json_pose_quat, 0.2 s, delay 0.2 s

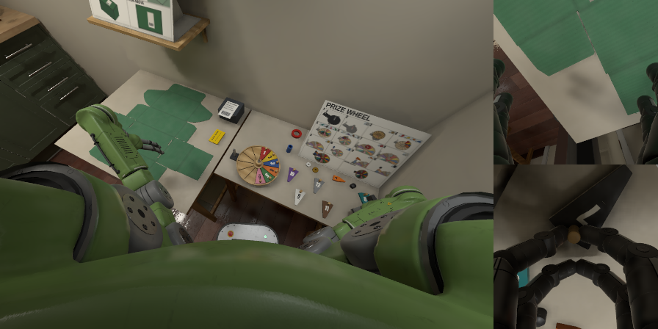R 250 -491 28, 0 0 -100, -35 94 0, 7, tips 19 -13 146, 18 10 146, -18 6 144, -18 -6 144. L 399 484 147, 0 0 -100, 64 -77 0, 126, tips 18 74 147, 18 -74 147, -18 -74 147, -18 74 147. Base. Camera 93 5 794, 43 3 -90, 8 -100 0
{"right": {"position": [0.250, -0.491, 0.028], "rotation": [0.001, 0.179, -0.984, -0.001], "gripper": 0.007, "thumb": [0.019, -0.013, 0.146], "index": [0.018, 0.010, 0.146], "middle": [-0.018, 0.006, 0.144], "ring": [-0.018, -0.006, 0.144]}, "left": {"position": [0.399, 0.484, 0.147], "rotation": [0.000, 0.940, 0.342, 0.001], "gripper": 0.126, "thumb": [0.018, 0.074, 0.147], "index": [0.018, -0.074, 0.147], "middle": [-0.018, -0.074, 0.147], "ring": [-0.018, 0.074, 0.147]}, "base": [0.000, 0.000, 0.000]}

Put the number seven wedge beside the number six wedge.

{"right": {"position": [0.300, -0.442, 0.052], "rotation": [-0.005, 0.357, -0.934, 0.004], "gripper": 0.000, "thumb": [0.019, -0.003, 0.142], "index": [0.018, -0.007, 0.139], "middle": [-0.018, -0.004, 0.140], "ring": [-0.018, 0.003, 0.139]}, "left": {"position": [0.399, 0.485, 0.147]}}
